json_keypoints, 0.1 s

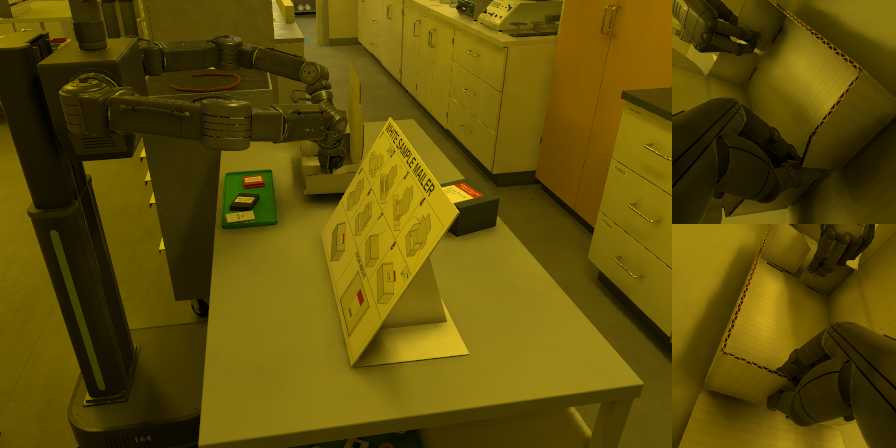R 563 -75 36, -14 -2 -99, 36 93 -7, 0, tips 12 35 104, 18 43 104, 5 47 103, -8 36 47, -17 35 41. L 612 142 44, 25 9 -96, 0 100 9, 0, tips 13 -34 104, 20 -43 106, 5 -43 104, -8 -36 47, -18 -35 42. Base. Camera 404 -1365 621, 12 86 -49, 99 -15 -2
{"right": {"points": [579.0, -71.9, 155.1, 559.1, -84.0, 37.0, 566.2, -65.3, 35.6], "thumb": [12.0, 34.9, 103.9], "index": [18.4, 42.6, 104.3], "middle": [4.7, 47.2, 102.7], "ring": [-8.1, 35.7, 47.2], "little": [-17.0, 34.7, 41.1]}, "left": {"points": [581.2, 131.3, 159.7, 611.8, 152.1, 45.1, 611.7, 132.1, 43.3], "thumb": [12.6, -33.7, 104.1], "index": [19.7, -43.1, 105.6], "middle": [5.0, -42.8, 103.7], "ring": [-8.3, -35.6, 47.2], "little": [-18.5, -35.1, 42.5]}, "base": [0.0, 0.0, 0.000]}

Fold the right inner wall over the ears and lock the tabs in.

{"right": {"points": [584.8, -72.2, 145.7, 560.0, -84.5, 28.5, 567.3, -65.9, 26.8], "thumb": [19.0, 74.1, 76.8], "index": [15.5, 24.8, 94.3], "middle": [3.7, 30.3, 93.9], "ring": [-8.5, 35.0, 47.0], "little": [-18.0, 35.1, 43.2]}, "left": {"points": [583.5, 131.1, 157.1, 612.9, 152.5, 42.3, 612.8, 132.4, 40.3], "thumb": [19.2, -72.7, 77.1], "index": [13.3, -21.2, 93.5], "middle": [3.5, -26.6, 94.3], "ring": [-8.4, -35.0, 47.8], "little": [-18.2, -35.1, 42.4]}, "base": [0.2, 0.0, 0.000]}
